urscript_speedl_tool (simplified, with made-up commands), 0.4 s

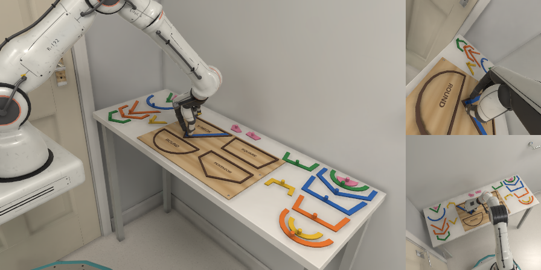R -39 651 1152, 10 99 12, -54 -4 84, 5, tips 21 47 176, 22 86 178, 9 62 101, -14 58 88, -31 56 79. Base. Camera 690, 2 51 86, 100 -3 0

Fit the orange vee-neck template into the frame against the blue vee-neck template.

speedl(in_tool([0.045, 0.150, -0.053, 0.00, 0.09, -0.05]), a=5)
rq_move(245)
set_thumb([0.000, 0.000, 0.000])
set_index([0.000, 0.000, 0.000])
set_middle([0.001, 0.000, 0.007])
set_ring([0.001, 0.003, 0.006])
set_little([-0.002, 0.000, 0.009])
set_base([0.000, 0.000, 0.000])
